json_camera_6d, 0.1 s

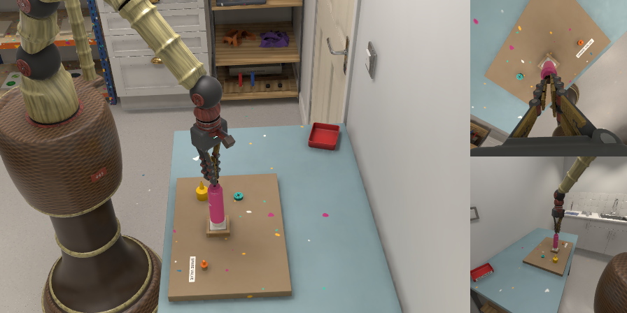R -63 51 1526, 3 76 65, -72 47 -51, 7. Base. Camera 1275, -4 -76 -65
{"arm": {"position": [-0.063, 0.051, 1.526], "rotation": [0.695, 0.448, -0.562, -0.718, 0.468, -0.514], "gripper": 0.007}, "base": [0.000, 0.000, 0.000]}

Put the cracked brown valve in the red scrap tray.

{"arm": {"position": [-0.050, 0.025, 1.526], "rotation": [0.724, 0.429, -0.541, -0.689, 0.486, -0.537], "gripper": 0.006}, "base": [0.000, 0.000, 0.000]}
